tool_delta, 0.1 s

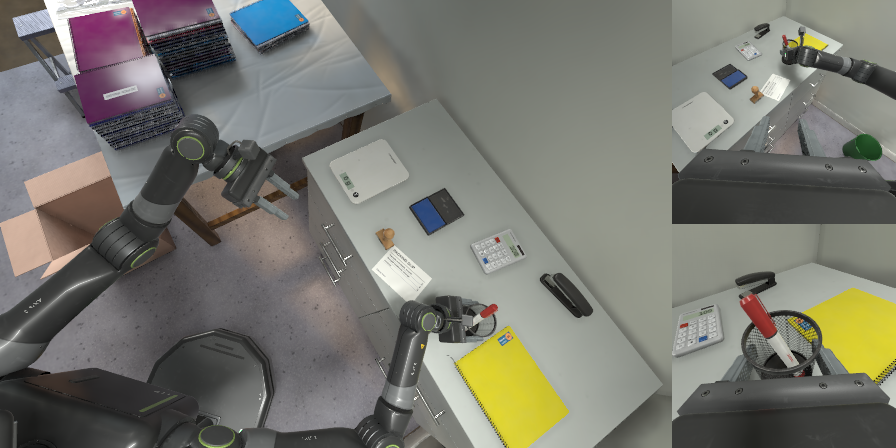R 433 830 32, 90 44 -2, -2 0 -100, 79. L -59 598 254, 72 63 -30, -39 0 -92, 41. Camera 887, 7 94 34, 100 -7 0

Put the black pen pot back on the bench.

R497500501500500500487 L500500500500500500500
